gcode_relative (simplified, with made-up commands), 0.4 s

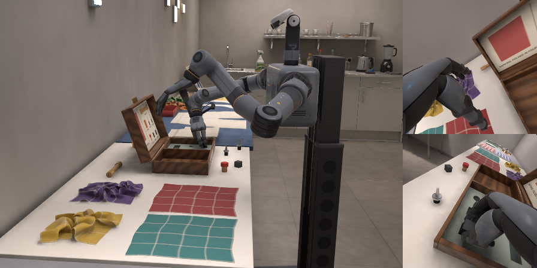R 402 -205 894, -24 5 -97, 18 98 0, 21, tips 16 26 123, 25 64 124, 6 64 125, -14 43 56. L 545 213 1118, 0 0 -100, -100 0 0, 96, tips 17 13 122, 29 -106 123, 6 -107 125, -18 -107 121. Base. Camera 555 1974 1415, -6 -98 -21, -100 6 1

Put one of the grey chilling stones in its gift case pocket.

T1 G91 G1 X-0.1 Y0.0 Z-4.4 A0.0 B0.0 C0.0 S6.2
T1 M100 (thumb) 1.7 -0.4 0.1
